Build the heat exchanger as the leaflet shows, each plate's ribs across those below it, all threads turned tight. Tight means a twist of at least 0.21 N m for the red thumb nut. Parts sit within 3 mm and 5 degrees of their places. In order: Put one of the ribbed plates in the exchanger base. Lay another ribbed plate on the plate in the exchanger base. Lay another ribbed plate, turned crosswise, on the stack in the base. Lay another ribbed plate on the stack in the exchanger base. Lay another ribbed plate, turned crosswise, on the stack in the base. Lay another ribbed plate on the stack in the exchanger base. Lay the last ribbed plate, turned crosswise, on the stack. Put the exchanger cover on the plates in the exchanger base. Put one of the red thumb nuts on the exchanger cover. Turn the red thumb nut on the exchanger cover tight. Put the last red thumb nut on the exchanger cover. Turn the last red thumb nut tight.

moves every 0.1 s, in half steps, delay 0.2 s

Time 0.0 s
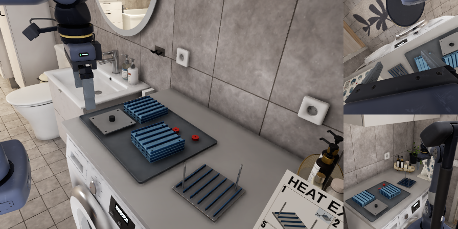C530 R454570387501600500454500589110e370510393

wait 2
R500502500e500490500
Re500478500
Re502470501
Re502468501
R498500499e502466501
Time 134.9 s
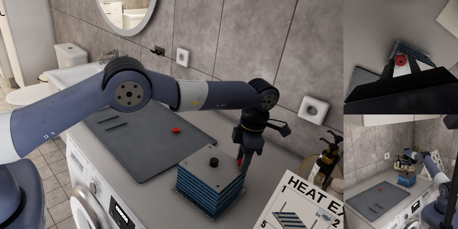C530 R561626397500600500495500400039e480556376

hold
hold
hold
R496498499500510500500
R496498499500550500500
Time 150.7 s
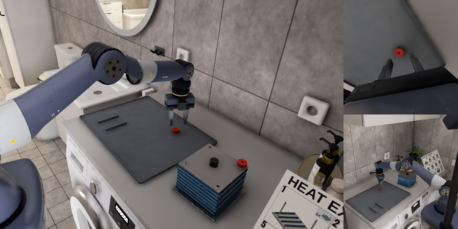C530 R515642475500600500597500523048e459561417

hold
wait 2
R501498496
hold
hold
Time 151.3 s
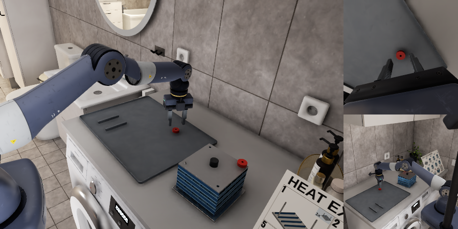C530 R515643476500600500597500524048e458561417

hold
R499512496
R497526495
R497530495
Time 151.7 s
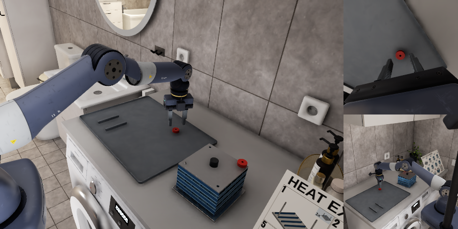C530 R515644476501600500597499524048e458562417

R499526497
R499522497
R499518497
R499510497
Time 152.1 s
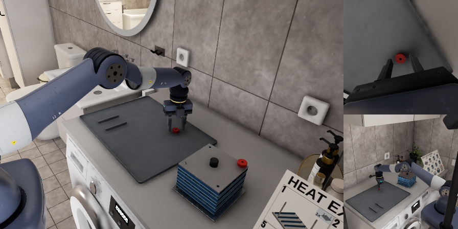C530 R515650476500600500597500524048e459564418

hold
hold
R499498497500500500460
R499498497500500500460
R499498497502500501460
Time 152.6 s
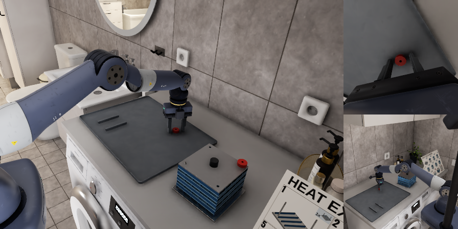C530 R515652476500600500597500524048e459566418

R501498498502500501465
hold
R499498497
R499494497
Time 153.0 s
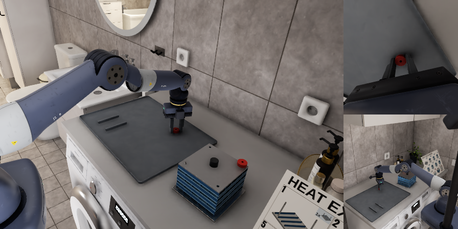C530 R515652476500600500597500524029e459566418

R499480496
R499464489
R501448463500496500500
R503440436500492500500
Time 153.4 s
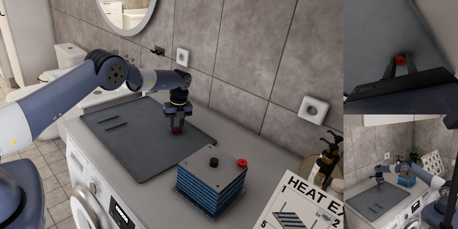C530 R515651476500600500597500524029e459565418

R503438415500484500500
R502446406499476502500
R501450402499474502500
R502450398500474500500
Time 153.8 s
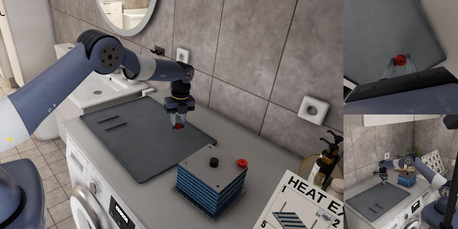C530 R516639464501600501595499530029e458549410

R504450399498472499500
R504452401497472501500
R502458398499474502500
R503464396500474500500
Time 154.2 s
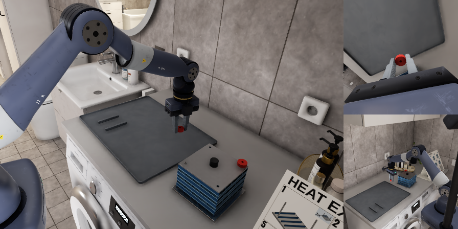C530 R517629442501600501587499549029e455533397

R504474392500474500500
R505484390500474500500
R503496396500476500500
R502502406500482500500
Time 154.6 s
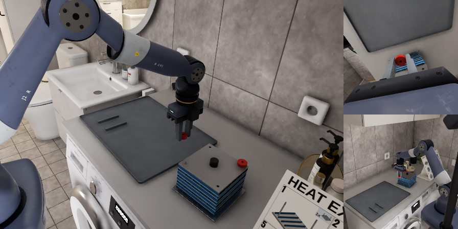C530 R518621420500600501576499565029e452523384

R501504429497490501500
R500504452
R499502477500498500500
hold
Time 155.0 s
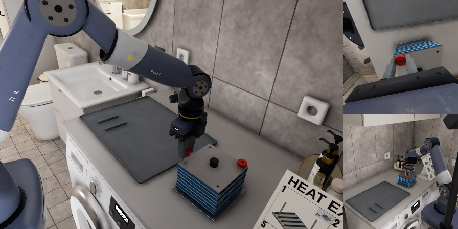C530 R519622400500600501566500575029e451519375

R499498497
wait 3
R497500501
hold
hold
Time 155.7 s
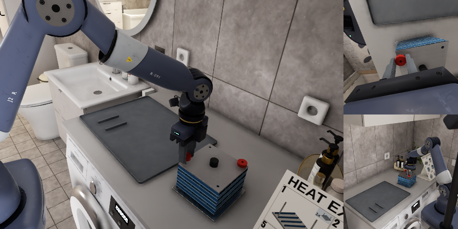C530 R519622397500600500565500576029e452519373

hold
R498504499
R497510501
R497512501
R498510499
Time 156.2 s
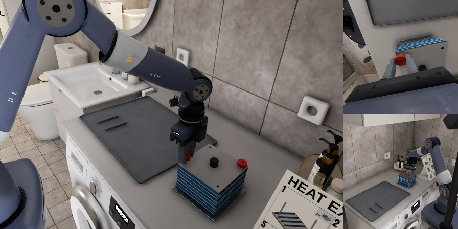C530 R519623397500600500565500576029e452519374

R499510497
R499508497
R498504499498500499500
hold
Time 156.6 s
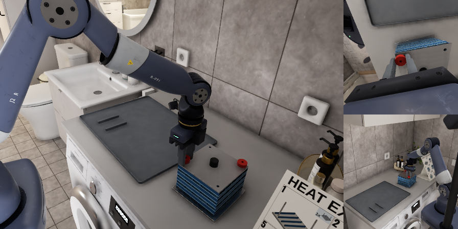C530 R519625398500600500565500576029e453520374

hold
R498502499500542500500
R498502499500584500500
R499502497500598500500
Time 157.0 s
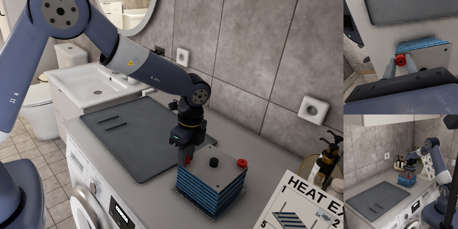C530 R519626398500600500565500576029e453520374

R499500497498598499500
R499500497498600499500
R498500499498598499500
R496500499498598499500
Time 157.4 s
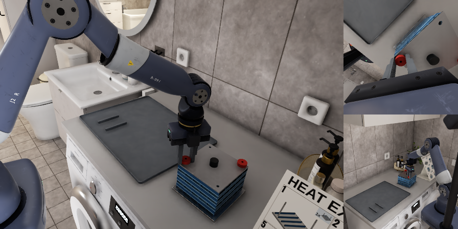C530 R519626398500600500598500518029e453520374

R496500499498600499500
R496500499501598498500
R496498499499592497500
R496498499498560499500
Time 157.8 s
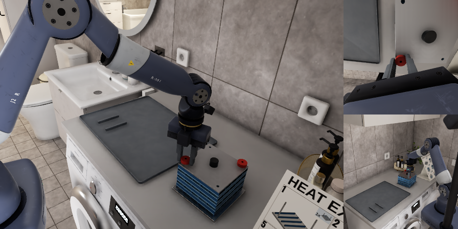C530 R519626398500600500584500446029e453520374

hold
hold
hold
R498498499500500500500
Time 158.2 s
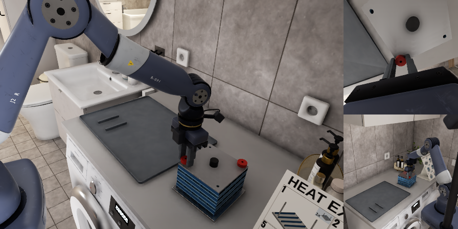C530 R519626398500600500553500415029e453520374

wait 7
R498498499500500500510
R498498499500500500509
hold
hold
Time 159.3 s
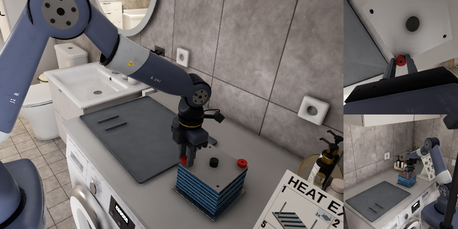C530 R519626398500600500553500415033e453520374

R499500497500490500500
R499500497500450500500
R497498497500410500500
R496498499500392500500
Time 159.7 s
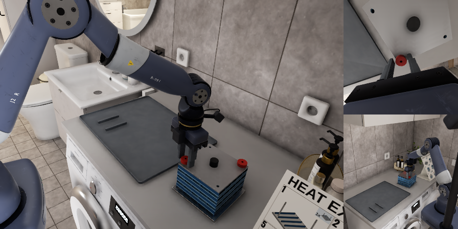C530 R519626398500600500556500417038e453520374

R498498499500392500500
R498500499500392500500
R499500497502392501500
R499498497502390501500
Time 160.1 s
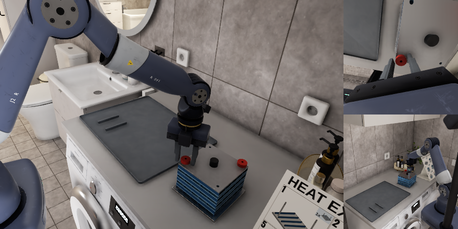C530 R519626398500600500597500476038e453520374

R499498497500390500500
R498498499500392500500
R498498499499390502500
R501498498499390502500
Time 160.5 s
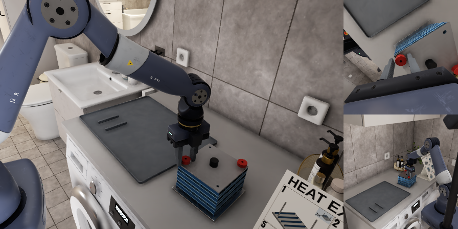C530 R519626397500600500584500555038e453520374

R501500498502392501500
R498500499502392501500
R498498499502390501500
R498498499500392500500
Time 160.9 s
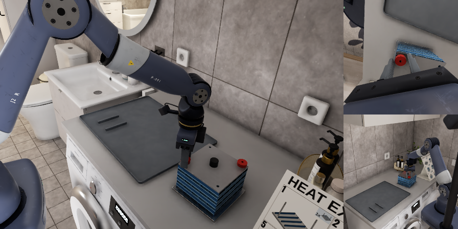C530 R519626397500600500517500599038e453520374

R499498497500392500500
R499498497500392500500
R499498497502390501500
R498500499502394501500
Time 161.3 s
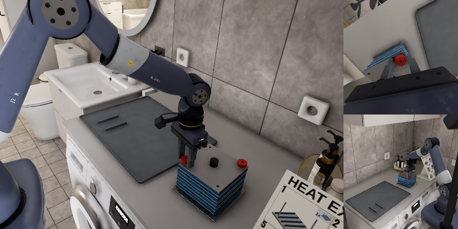C530 R519626398500600500439500579038e453520374

R498500499500394500500
R498498499500392500500
R499498497500390500500
R501498498500390500500
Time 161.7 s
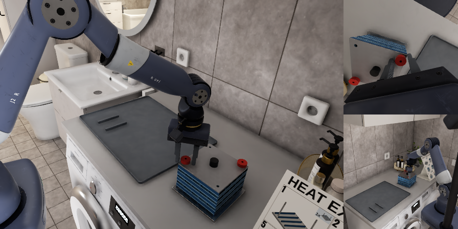C530 R519626397500600500400500510038e453520374

R499498497502392501500
R498498499502392501500
R499498497500392500500
R498500499500392500500
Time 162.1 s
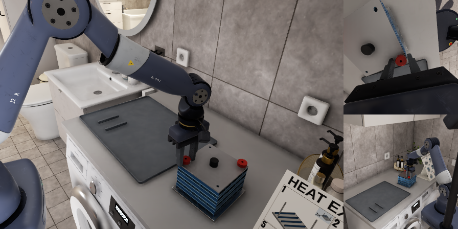C530 R519626397500600500426500433038e453520374

R498500499502402501500
R498498499500440500500
R501498498500480500500
hold
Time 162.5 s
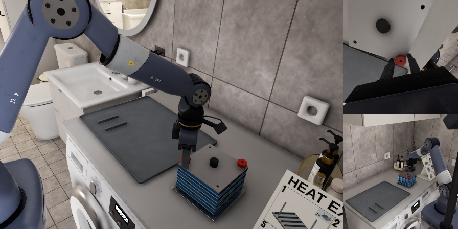C530 R519626397500600500495500400038e453520374

hold
R498498499500500500462
hold
hold
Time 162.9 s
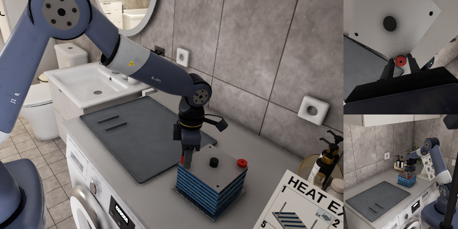C530 R519626397500600500504500400038e453520374

hold
R499500497501512498500
R499500497501550498500
R498500499500588500500
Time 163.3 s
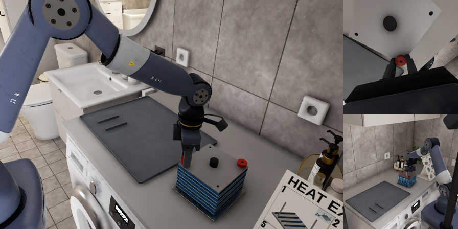C530 R519626397500600500504500400029e453520374

R498500499500606500500
R498500499500608500500
R498500499498610499500
R498500499498610499500
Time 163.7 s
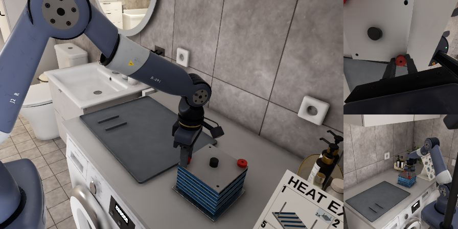C530 R519626397500600500450500413029e453520374

R498500499500608500500
R498500499500610500500
R498500499500610500500
R500500500500610500500
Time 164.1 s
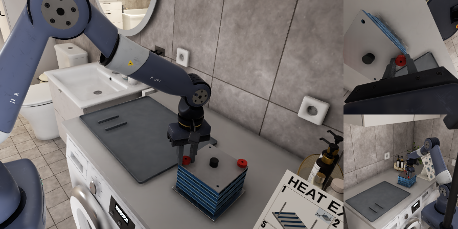C530 R519626397500600500403500478029e453520374

R500500500498608499500
R500500500498608499500
R500500500500608500500
R500500500501608498500
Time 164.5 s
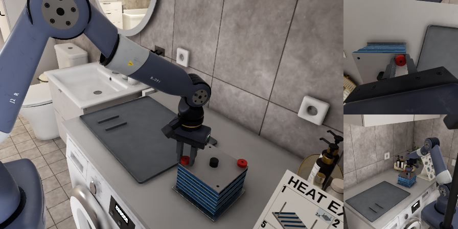C530 R519626397500600500418500557029e453520374

R501500498499608497500
R501500498498608499500
R501500498498608499500
R501500498498610499500
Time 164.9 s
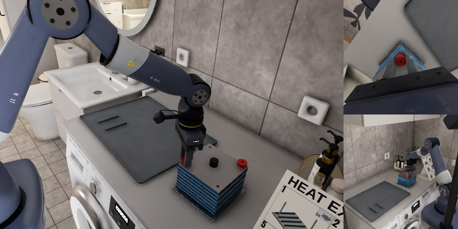C530 R519626397500600500475500597029e453520374

R501500498498608499500
R501500498498608499500
R501500498498608499500
R501500498498608499500
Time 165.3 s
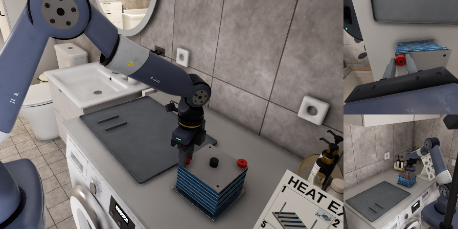C530 R519626398500600501563500578029e453520374

R499500497498610499500
R499500497498608499500
R499500497498610499500
R499500497498608499500
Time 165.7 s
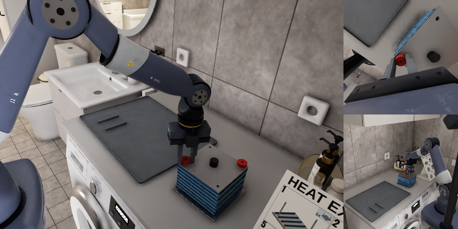C530 R519626398500600501600500508029e453520374

R499500497498610499500
R499500497498600499500
R499500497500558500500
R499500497500520500500
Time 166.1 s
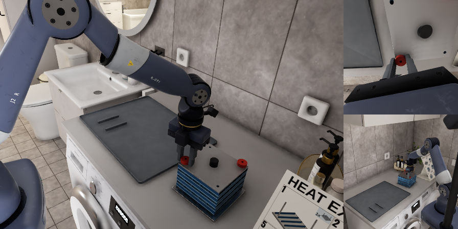C530 R519626398500600500573500431029e453520374

hold
hold
R499500497500500500510
hold
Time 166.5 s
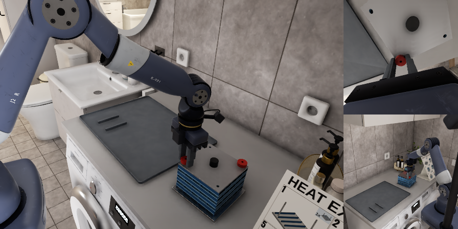C530 R519626397500600500553500415029e453520374

hold
hold
R498498499500488500500
R498498499500450500500
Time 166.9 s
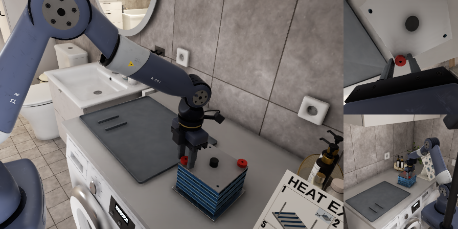C530 R519626397500600500553500415039e453520374

R498498499500412500500
R498498499500394500500
R499498497500392500500
R499498497502390501500
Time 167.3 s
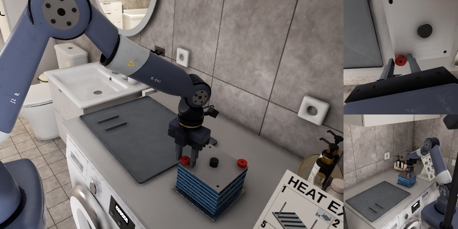C530 R519626397500600500585500447039e453520374

R498498499502392501500
R498500499500392500500
R498500499500390500500
R499498497502392501500
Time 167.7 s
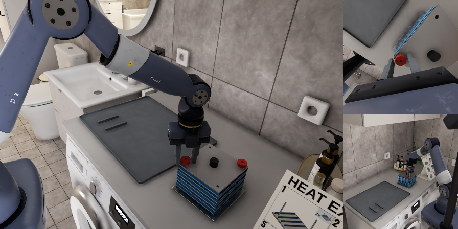C530 R519626397500600500596500526039e453520374

R501498498502392501500
R499500497500392500500
R498500499500390500500
R498498499500392500500
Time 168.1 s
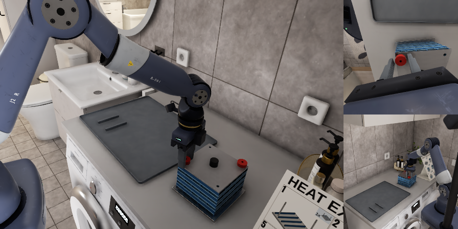C530 R519626397500600500546500589039e453520374

R498498499500394500500
R498498499500392500500
R499498497499390502500
R499498497499390502500
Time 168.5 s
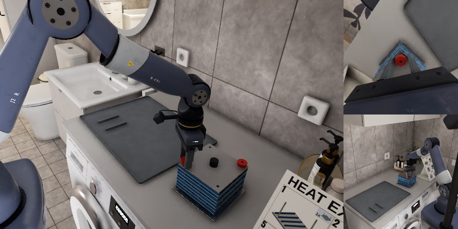C530 R519626397501600500467500594039e453520374

R500500500502392501500
R498500499502390501500
R499498497500392500500
R499498497500392500500
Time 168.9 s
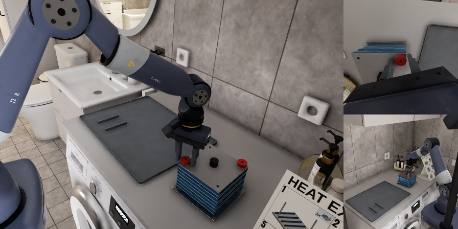C530 R519626397500600500408500539039e453520374

R498498499502392501500
R498498499502390501500
R499498497500392500500
R499500497500390500500
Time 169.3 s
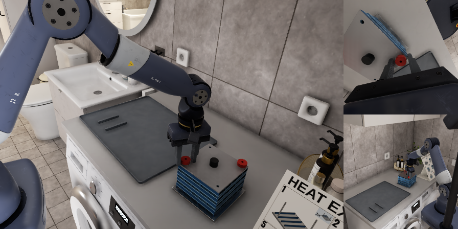C530 R519626397500600500408500460039e453520374

R498500499502392501500
R498498499502392501500
R499498497500402500500
R501498498500442500500
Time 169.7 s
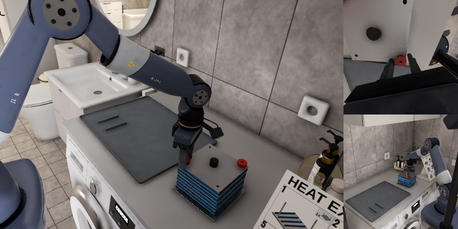C530 R519626397500600500468500405039e453520374

R500498500500480500500
hold
hold
R498500499500502500461
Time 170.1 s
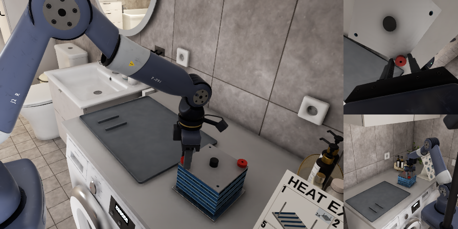C530 R519626397500600500504500400039e453520374

hold
R499498497
hold
R499498497501510498500
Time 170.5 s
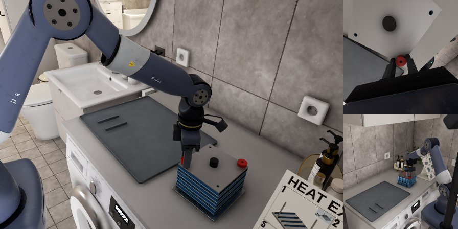C530 R519626397500600499503499400029e453520374

R498498499501550498500
R498498499500588500500
R498498499500606500500
R498498499500608500500
